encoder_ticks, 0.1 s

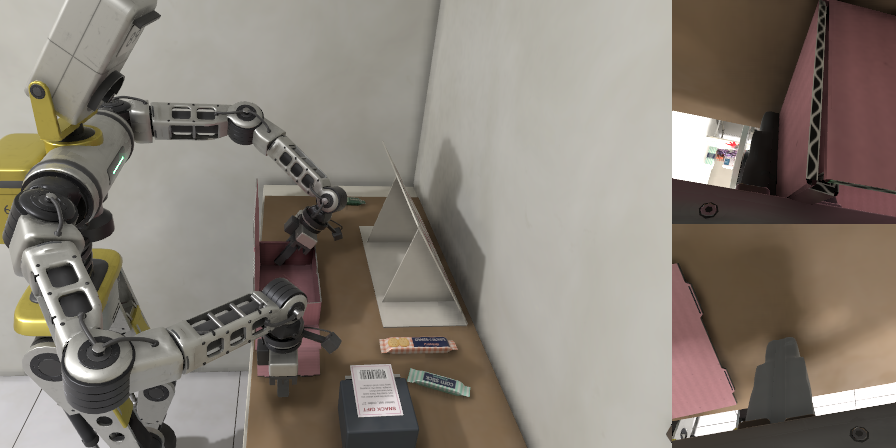R joints 62 60 -71 100 76 -87 -142, 436 -311 38, 0 0 -100, 0 -100 0, 0. L joints 90 12 -122 58 -49 91 36, 429 111 33, -59 0 -81, 0 -100 0, 9. Torso joints 466. Base. Camera 432 -978 808, 10 85 -52, 99 -9 6
2757,2734,1235,3185,2911,1062,431,0,3067,2186,657,2703,1495,3089,2455,9,466,0,0,2048

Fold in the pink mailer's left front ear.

2755,2735,1235,3182,2910,1065,427,0,3052,2176,655,2679,1500,3107,2443,8,465,0,0,2048
